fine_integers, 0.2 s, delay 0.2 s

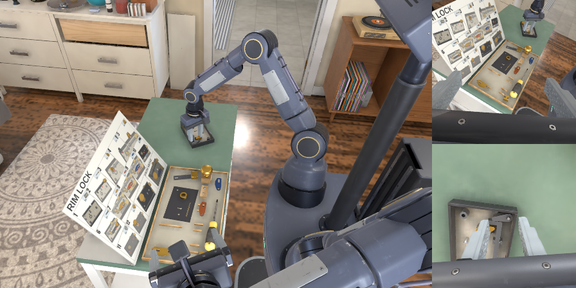R 473 -393 58, 0 0 -100, 72 70 0, 38. L 370 276 391, 32 -80 -50, -90 -43 11, 110. Base. Camera 290 564 948, 7 -72 -69, -99 -12 3
47272,-39333,5848,12203,28904,1,3778,36954,27591,39136,19810,-11559,10433,11000,0,0,0

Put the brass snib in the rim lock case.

45343,-29950,9130,13790,28250,-56,3378,36927,27643,39134,19805,-11561,10446,11000,10,2,4
